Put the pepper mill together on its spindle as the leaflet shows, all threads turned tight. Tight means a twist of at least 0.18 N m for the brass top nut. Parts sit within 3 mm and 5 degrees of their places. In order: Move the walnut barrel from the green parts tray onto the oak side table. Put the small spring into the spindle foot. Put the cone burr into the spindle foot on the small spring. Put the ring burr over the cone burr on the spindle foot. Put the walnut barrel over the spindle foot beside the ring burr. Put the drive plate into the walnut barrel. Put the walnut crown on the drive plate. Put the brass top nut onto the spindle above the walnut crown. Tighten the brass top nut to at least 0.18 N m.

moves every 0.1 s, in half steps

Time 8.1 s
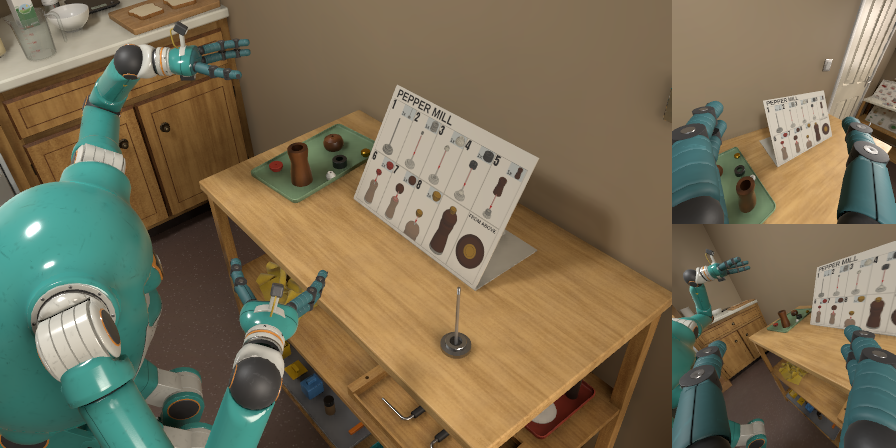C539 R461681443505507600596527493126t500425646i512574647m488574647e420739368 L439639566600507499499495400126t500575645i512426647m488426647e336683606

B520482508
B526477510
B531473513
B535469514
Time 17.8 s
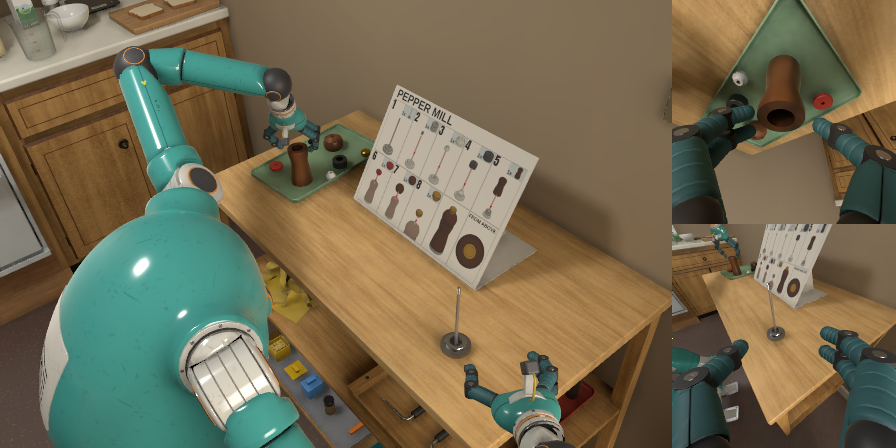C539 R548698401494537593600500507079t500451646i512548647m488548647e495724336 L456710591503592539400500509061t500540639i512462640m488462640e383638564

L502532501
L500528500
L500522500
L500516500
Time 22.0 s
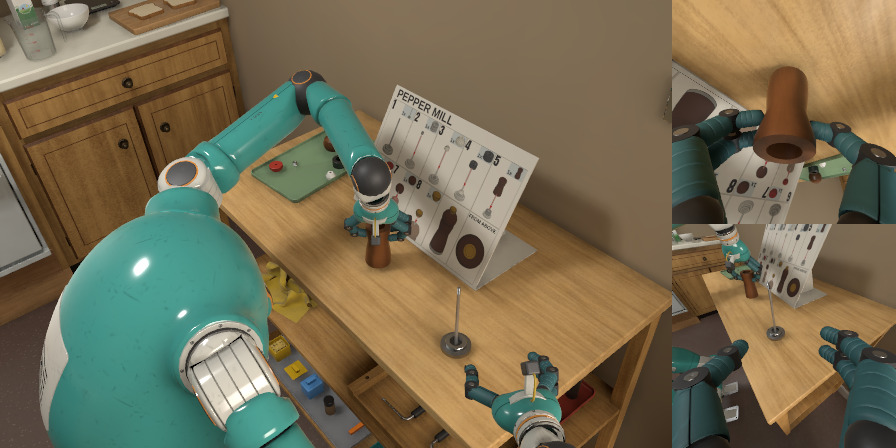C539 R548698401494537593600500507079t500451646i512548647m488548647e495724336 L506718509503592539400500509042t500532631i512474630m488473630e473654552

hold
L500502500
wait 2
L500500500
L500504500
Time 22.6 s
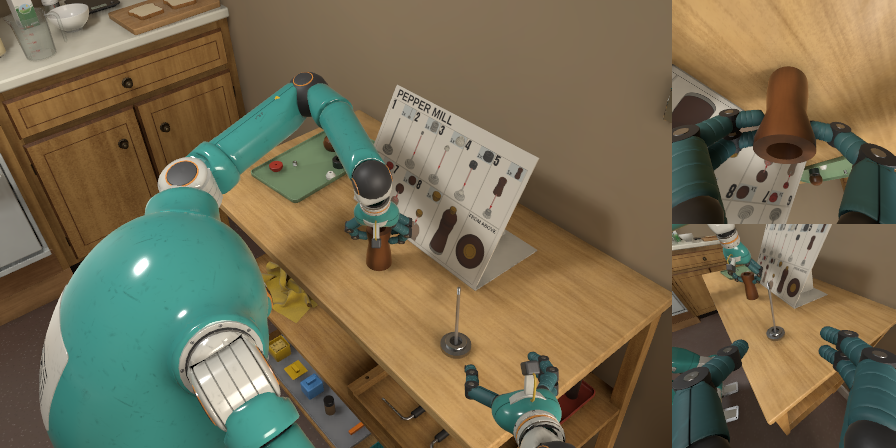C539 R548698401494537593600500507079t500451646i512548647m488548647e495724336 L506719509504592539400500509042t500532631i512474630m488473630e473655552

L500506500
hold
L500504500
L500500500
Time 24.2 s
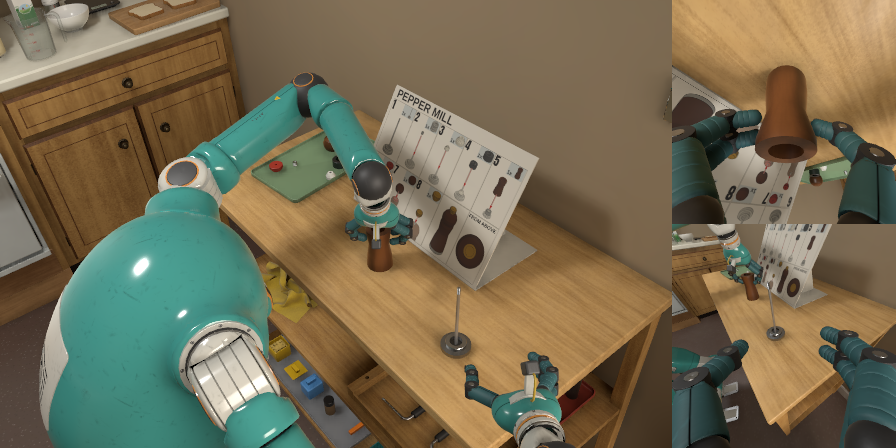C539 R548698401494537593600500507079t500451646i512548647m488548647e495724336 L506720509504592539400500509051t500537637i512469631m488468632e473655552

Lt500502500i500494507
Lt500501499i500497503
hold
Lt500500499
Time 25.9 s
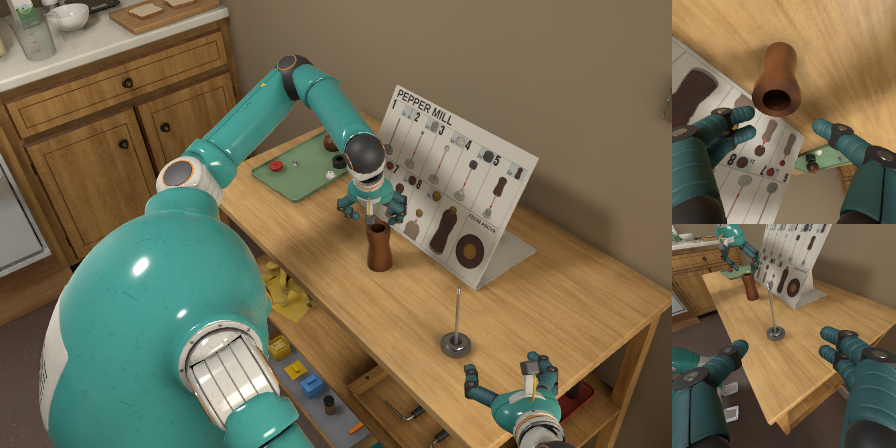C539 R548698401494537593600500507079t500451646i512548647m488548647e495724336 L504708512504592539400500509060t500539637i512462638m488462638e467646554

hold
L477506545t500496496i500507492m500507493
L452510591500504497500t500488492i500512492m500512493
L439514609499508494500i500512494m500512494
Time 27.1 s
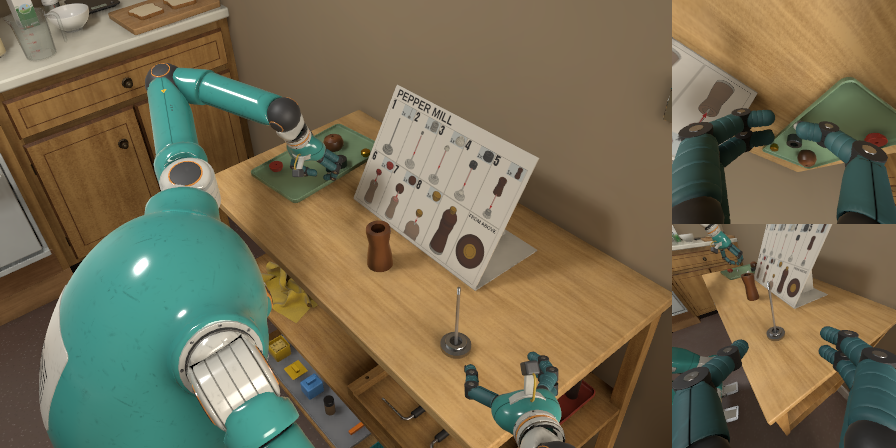C539 R548698401494537593600500507079t500451646i512548647m488548647e495724336 L472716567525591532407514533020t500520629i512483630m488483631e388654574

L442514609501518488500t500498499i500503499m500503499e373518443
L439514609500516490500t500498500i500501500m500501500e400514443
L442514609500514490500t500497499i500503499m500503499e424514451
L445516604500514493500t500499500i500499500m500499500e449514465
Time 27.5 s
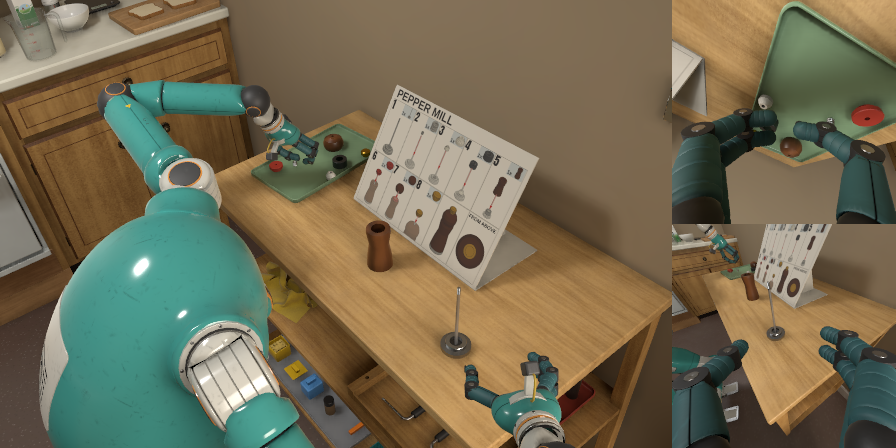C539 R548698401494537593600500507079t500451646i512548647m488548647e495724336 L458720590536589527413522544015t500517629i512485630m488485630e365658562

L448518596502510494500e470512477
L461522583501506496500t500501501i500498501e484512491
L474526565
L493528540
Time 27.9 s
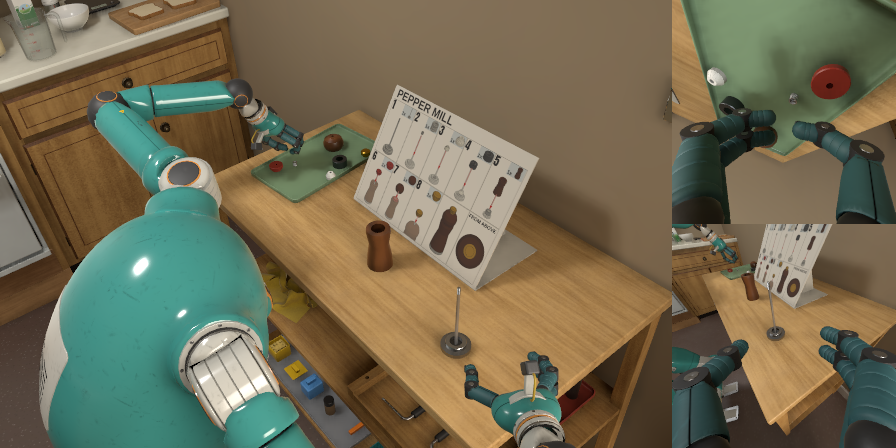C539 R548698401494537593600500507079t500451646i512548647m488548647e495724336 L449725608540588524416525549016t500517629i512484631m488484630e362660559

L503530520
L505518506
L502506501
hold
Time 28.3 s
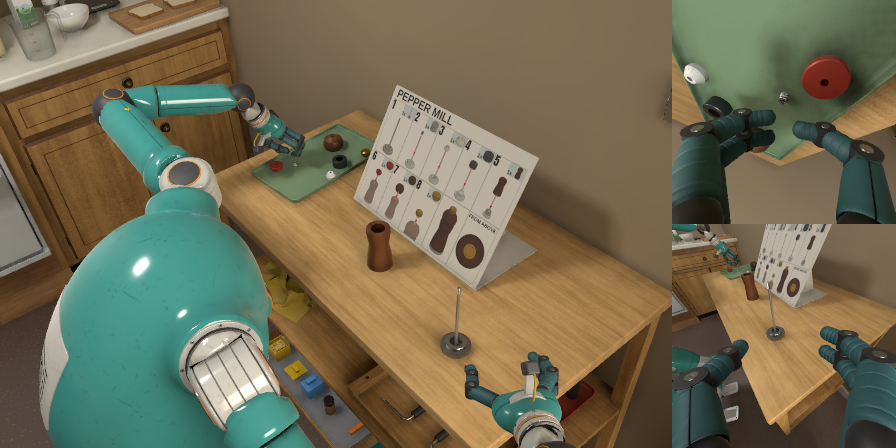C539 R548698401494537593600500507079t500451646i512548647m488548647e495724336 L450729611540588525416524549016t500517630i512484631m488484630e364660561

hold
L501496498500494500500
L501492496500486500500
L500494493500476500500
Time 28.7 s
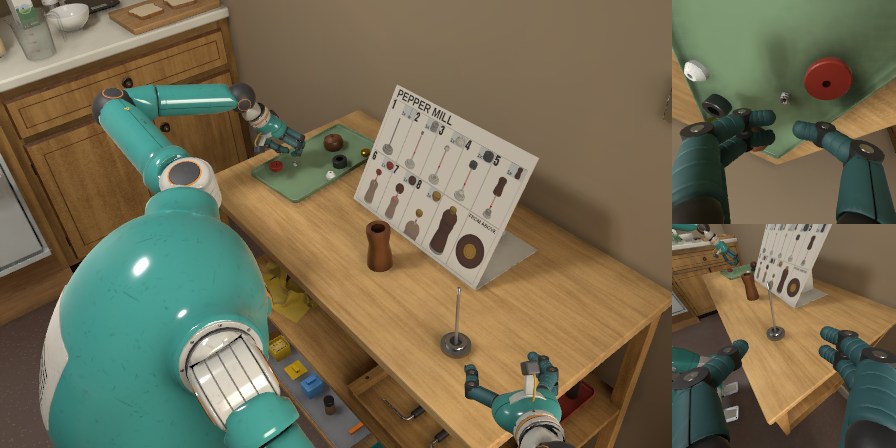C539 R548698401494537593600500507079t500451646i512548647m488548647e495724336 L450728610539588527414524544016t500517630i512484631m488484630e364660561

L499498492499464502500e508492503
L500500493499456502500
L500500493500450500500
L500500493497448500500e521498516
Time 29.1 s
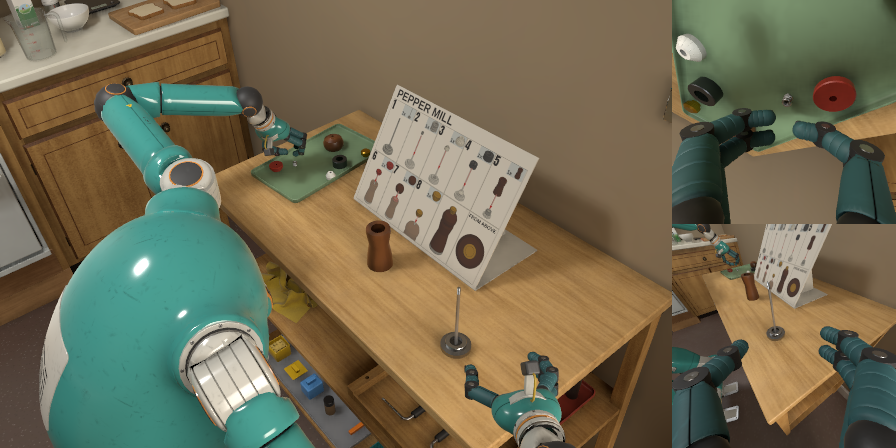C539 R548698401494537593600500507079t500451646i512548647m488548647e495724336 L449728609528588538404524516016t500517630i512484631m488484630e366657562

L500498493497446500500
L500500493500446500500
L500500493500448500500
L502500494497448500500
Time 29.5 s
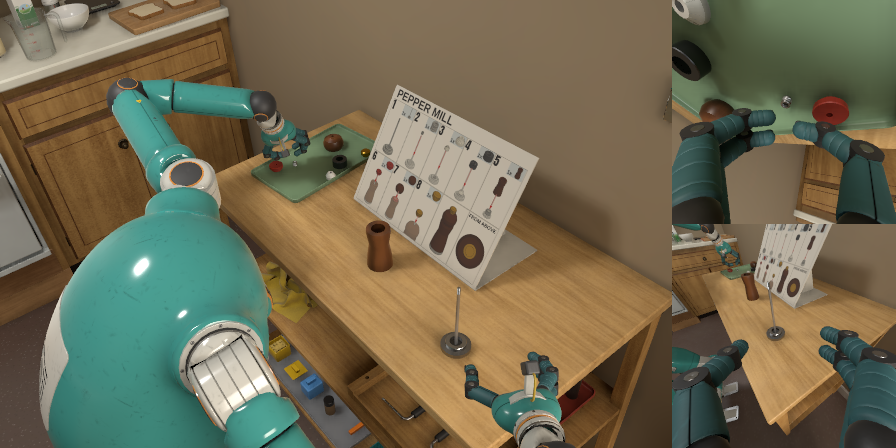C539 R548698401494537593600500507079t500451646i512548647m488548647e495724336 L449727608511588546406524477016t500517630i512484631m488484630e372656567

L502500494497446500500
L501502496499444502500e548502526
L500504500499446502500
L502506501500446500500
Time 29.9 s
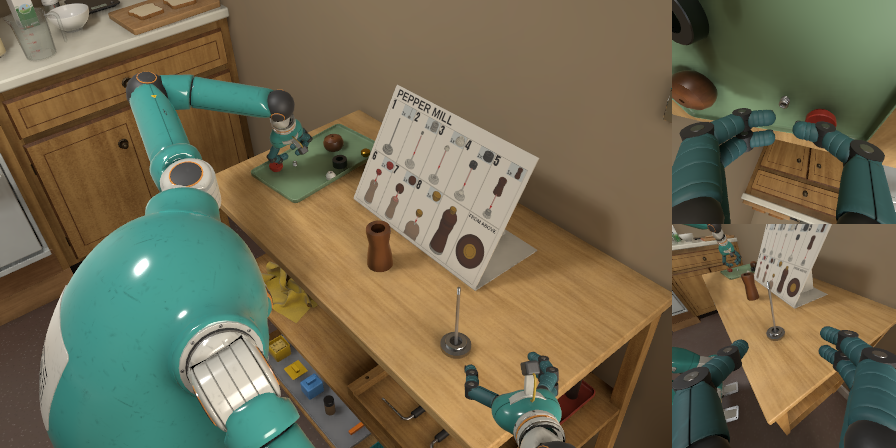C539 R548698401494537593600500507079t500451646i512548647m488548647e495724336 L449727607492588546422524442016t500517630i512484631m488484630e382656572

L502506501500448500500
L502506501499450502500
L500506503497454500500
L500506503498460499500
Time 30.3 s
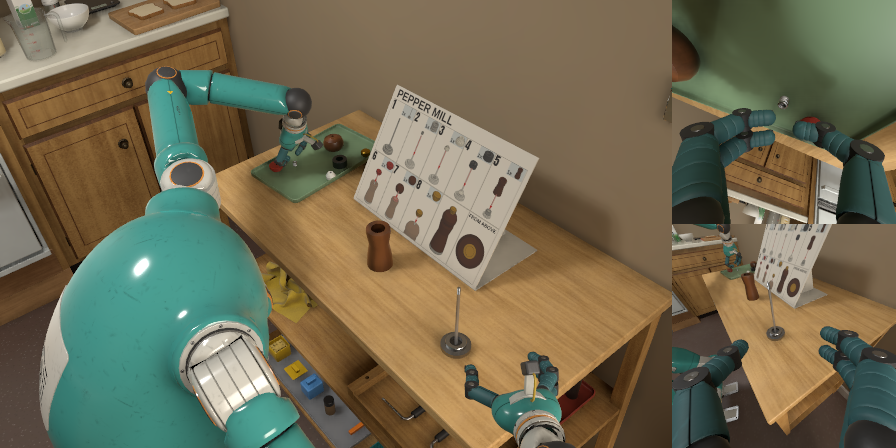C539 R548698401494537593600500507079t500451646i512548647m488548647e495724336 L449728607476588540449523417016t500517630i512484631m488484630e392656575

L499504502500468500500
L499506502500478500500
L498506503500486500500
hold
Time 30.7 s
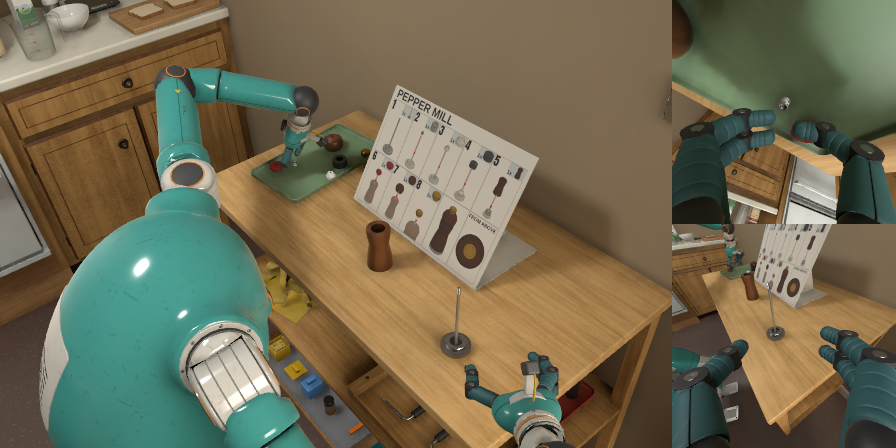C539 R548698401494537593600500507079t500451646i512548647m488548647e495724336 L448729608469588535465524409016t500517630i512484631m488484630e396656576

L500502500499498502500
hold
L500500500500500500500
L500500503
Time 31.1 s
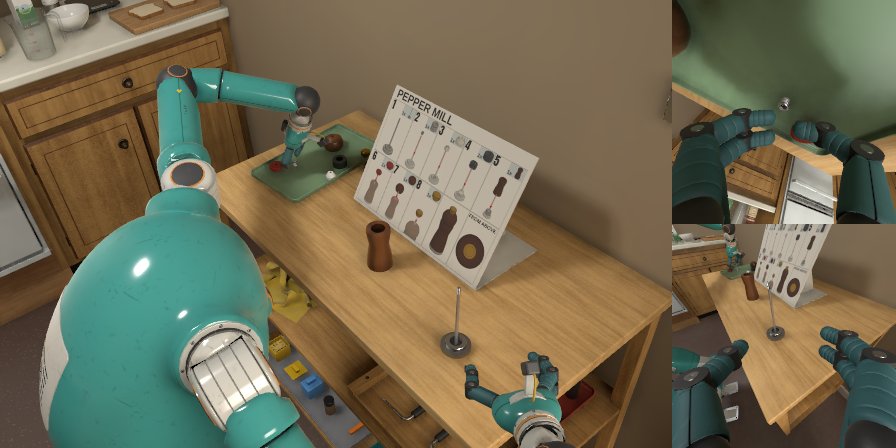C539 R548698401494537593600500507079t500451646i512548647m488548647e495724336 L448730608468588534466523409016t500517630i512484631m488484630e397656577

L498504509
L496510512
L496520512
L498526506
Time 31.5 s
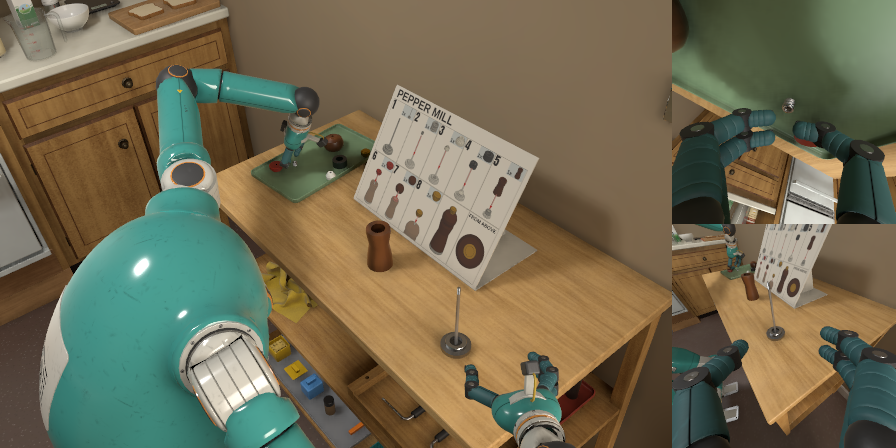C539 R548698401494537593600500507079t500451646i512548647m488548647e495724336 L447732610468588535466523409016t500517630i512484631m488484630e397656577

L499526502
L500522500
L500516500
L502514501
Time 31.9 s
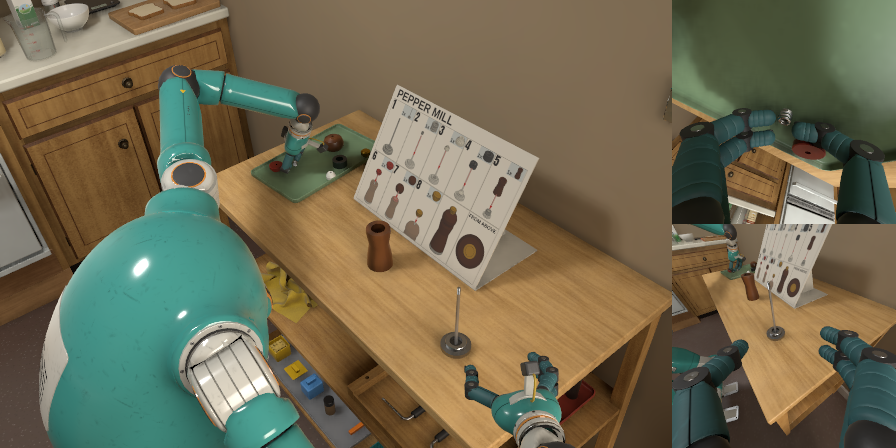C539 R548698401494537593600500507079t500451646i512548647m488548647e495724336 L447735610468588535466523409015t500516628i512484631m488484630e398656577

hold
hold
L505508504t500503503
L509506502
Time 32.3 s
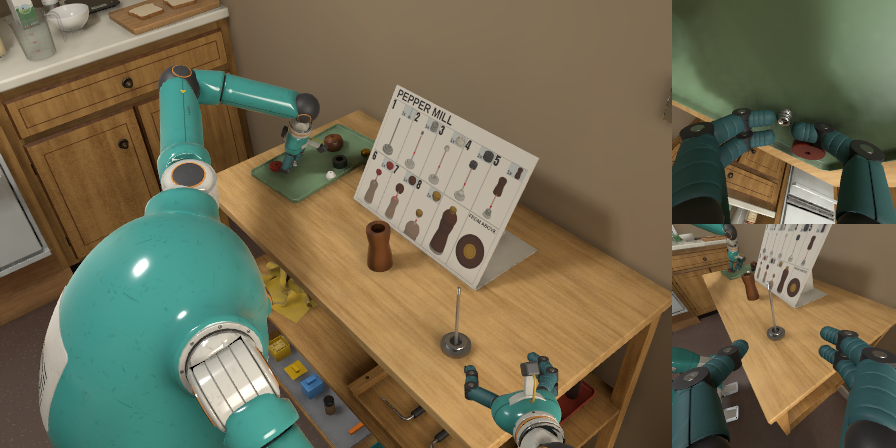C539 R548698401494537593600500507079t500451646i512548647m488548647e495724336 L447736610468589534466522409015t500516628i512484631m488484630e399657577

L509504502t500503503
hold
Lt500503503
hold
Lt500497502i500504500m500504500
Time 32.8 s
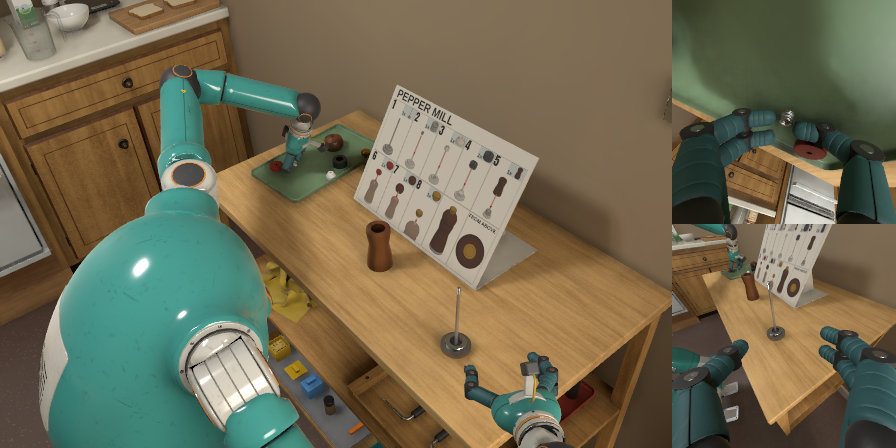C539 R548698401494537593600500507079t500451646i512548647m488548647e495724336 L448735610468588534466523409016t500517629i512484631m488484630e399657577

Lt500496501i500505500
Li500505500m500505501
Lt500496500i500505500m500505500
Li500505500m500505500
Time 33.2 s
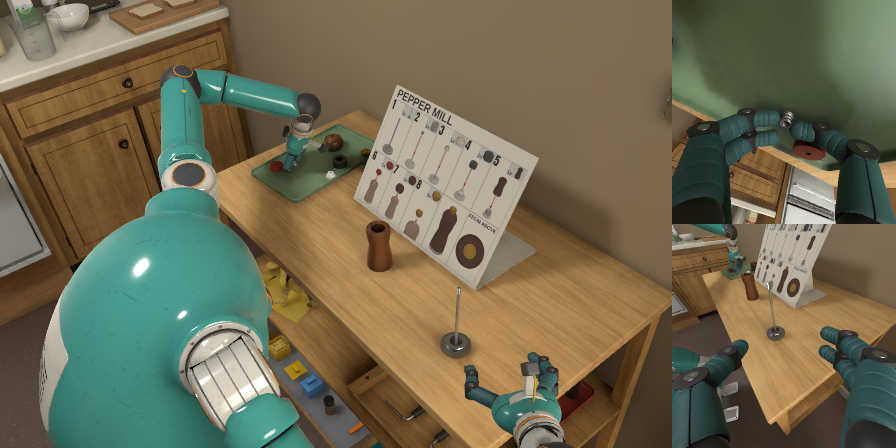C539 R548698401494537593600500507079t500451646i512548647m488548647e495724336 L448735610468588534465523409008t500514629i512488631m488489631e399657577

Lt500497500i500505500m500505500
Lt500502500i500500499m500505500
Lt500500499i500501500m500500499
Lt500498499i500502499m500500499
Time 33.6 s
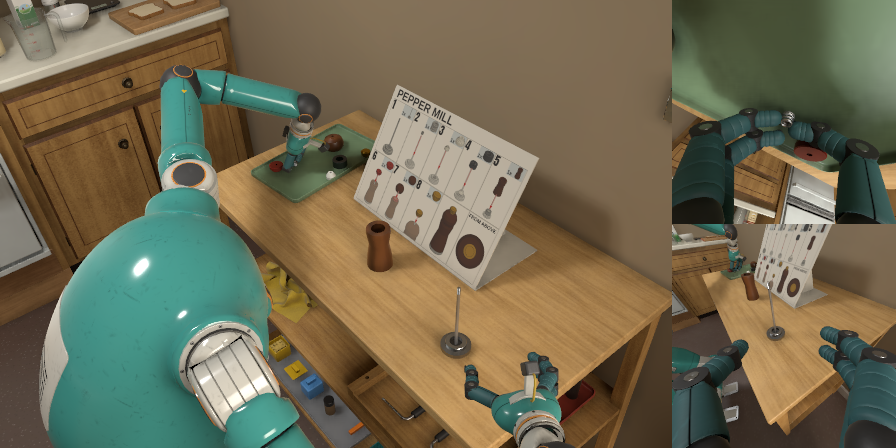C539 R548698401494537593600500507079t500451646i512548647m488548647e495724336 L448735610469588535466524409004t500513629i512490630m488494631e399657577

hold
Lt500497499i500503499m500501499
hold
hold
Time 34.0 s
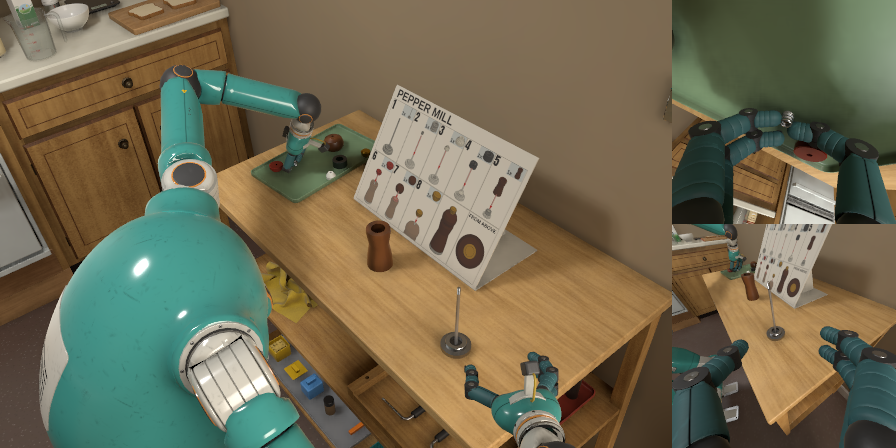C539 R548698401494537593600500507079t500451646i512548647m488548647e495724336 L448736610469588535466524409003t500512628i512490630m488493629e399657577

hold
L501502498
L505488494
L509472484
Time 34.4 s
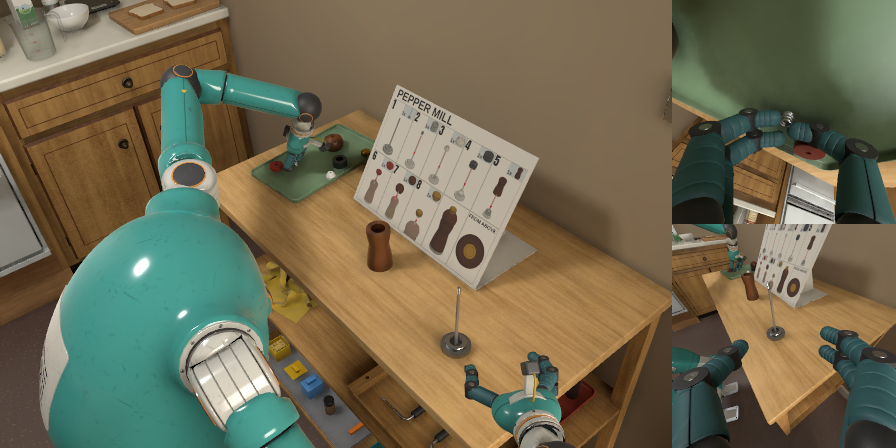C539 R548698401494537593600500507079t500451646i512548647m488548647e495724336 L449734609469588535466524409003t500512628i512490630m488494629e399657577

L521458458
L535454429
L548456406500508500500t500499500
L553460395499518502500t500498500i500504499
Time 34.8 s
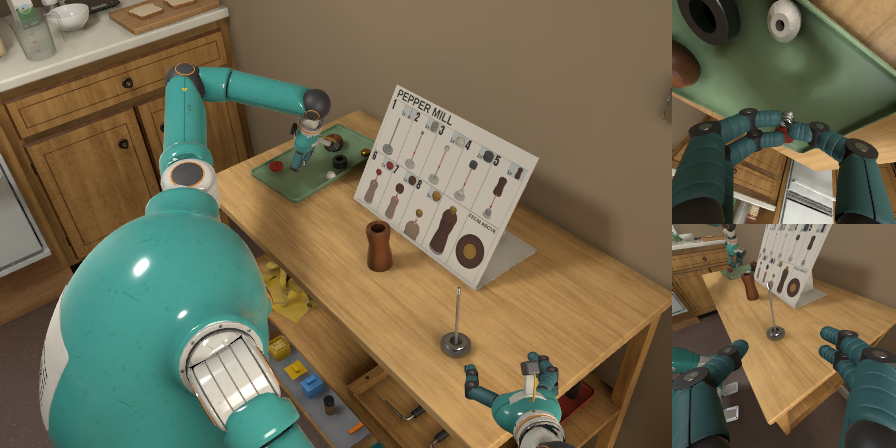C539 R548698401494537593600500507079t500451646i512548647m488548647e495724336 L456726596470588536464524410003t500512629i512490630m488494629e402656578

L554462391499532502500
L554464388499546502500t500498499m500501500e553484499
L554466388499556502500
L554466388500562500500
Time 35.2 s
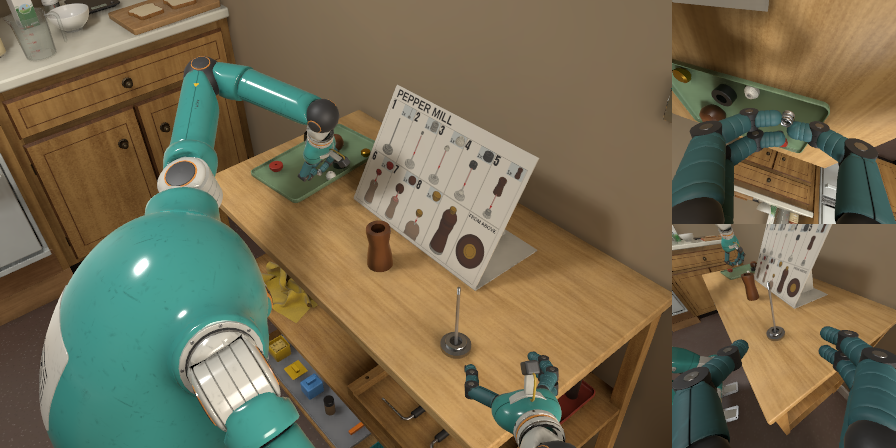C539 R548698401494537593600500507079t500451646i512548647m488548647e495724336 L471717570485588544433523430002t500512629i512490631m488494629e414653578

L552470387499568502500
L554470388499570502500
L554472388500574500500
L552474389500576500500e570472477
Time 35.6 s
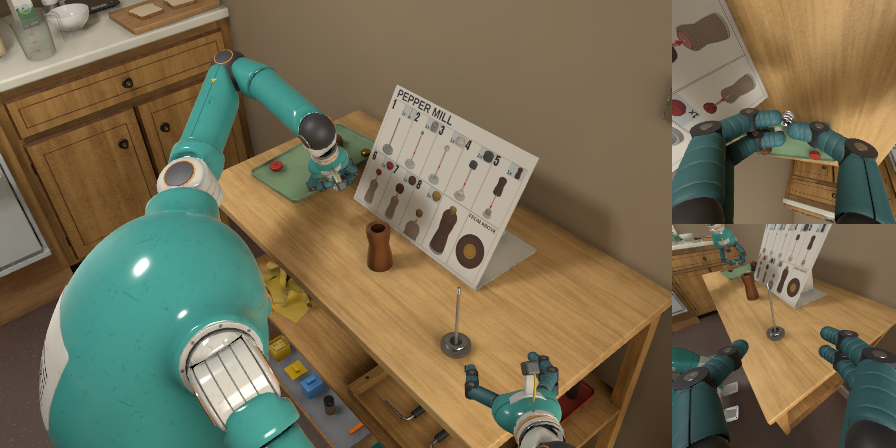C539 R548698401494537593600500507079t500451646i512548647m488548647e495724336 L484710545509588546406523475002t500512629i512490631m488495629e430649575

L554472391498578499500e563470472
L554472391498578499500
L554474391498580499500
L555474389498580499500
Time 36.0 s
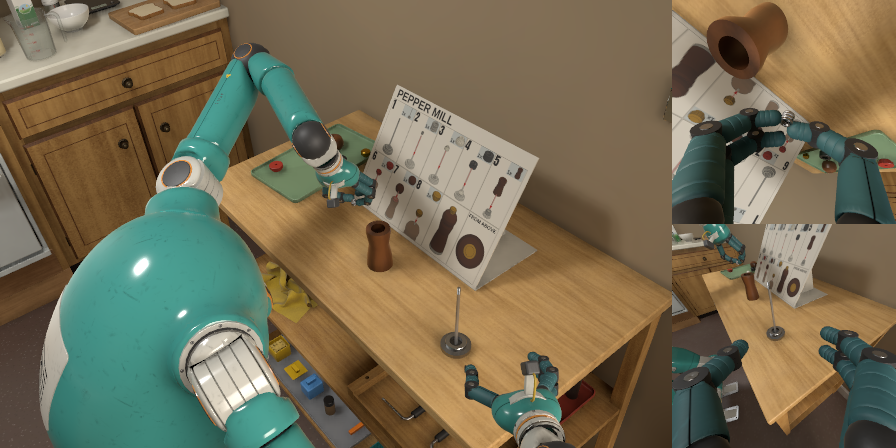C539 R548698401494537593600500507079t500451646i512548647m488548647e495724336 L497704521533588533408523532002t500512629i512490631m488495629e443644569

L557474390498580499500e549482467
L557474390498578499500
L558474391498574499500
L558476391498572499500
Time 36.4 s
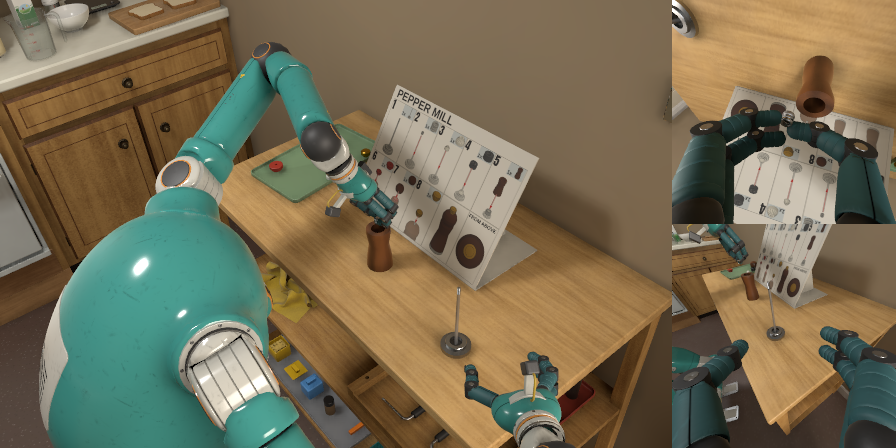C539 R548698401494537593600500507079t500451646i512548647m488548647e495724336 L510699497545589509440523577002t500512629i512490631m488495629e455641561

L558476391498568499500e554498458
L560476390498564499500e557498450
L561478388498560499500t500498499i500505498e562506444
L562482389498552499500e565512436
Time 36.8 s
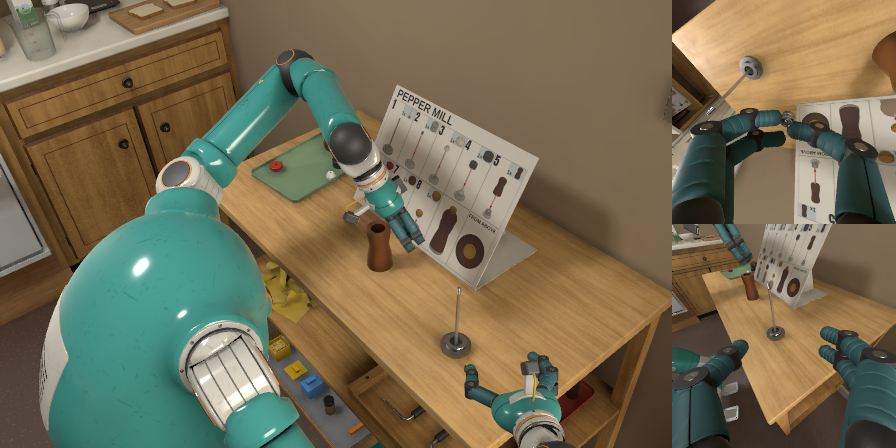C539 R548698401494537593600500507079t500451646i512548647m488548647e495724336 L524694473544589488481523595002t500512629i512490631m488495629e469641550

L558486396498536499500e561508428
L552486399500522497500e555502419
L546492412500510497500e544500423
L538498429e533498432
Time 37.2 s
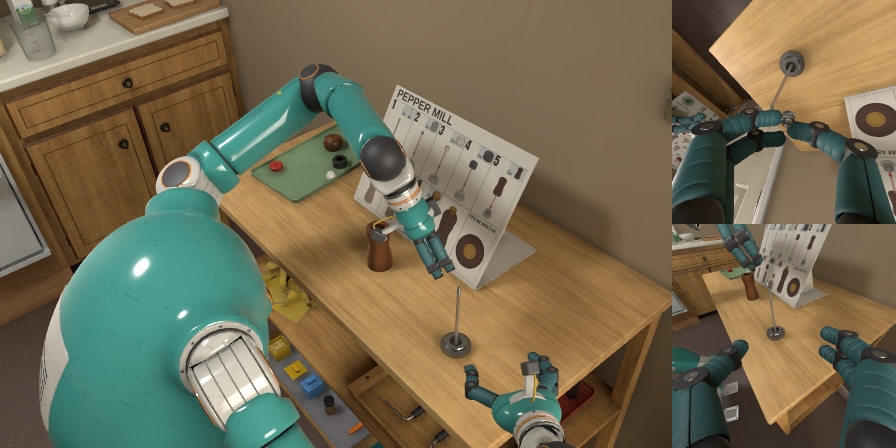C539 R548698401494537593600500507079t500451646i512548647m488548647e495724336 L534692454542589481495523597002t500512629i512490631m488495629e481642533

L527502450498500499500
L517506468t500498500i500504498
L509506484t500499500i500503498m500499501
L504502495
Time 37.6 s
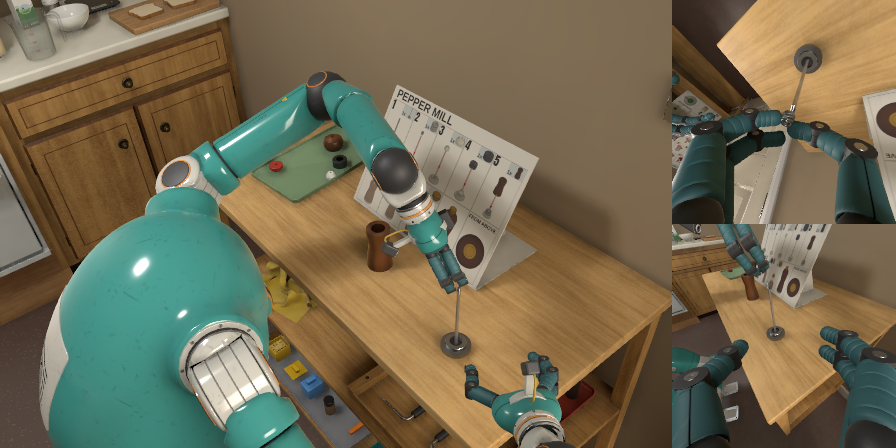C539 R548698401494537593600500507079t500451646i512548647m488548647e495724336 L539693446543588481495523597002t500512630i512490631m488495629e485642525

hold
hold
L507502500
L514504501
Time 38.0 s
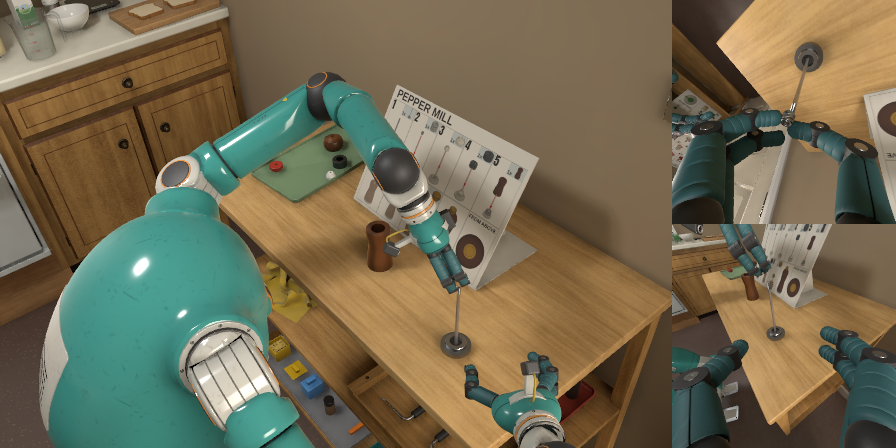C539 R548698401494537593600500507079t500451646i512548647m488548647e495724336 L540693446543588481495523597003t500512630i512490631m488494630e485643525

L516504502501500498500
L514504501
L512506501
L509508502
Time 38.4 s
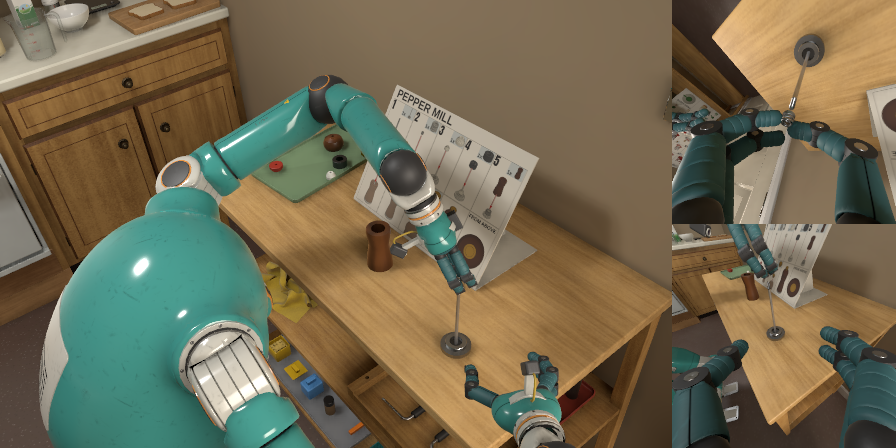C539 R548698401494537593600500507079t500451646i512548647m488548647e495724336 L543694446544588481496523597003t500512630i512490631m488494630e486644524

L504506501
L503502500500500497500
L500500500
L499500502500500500500
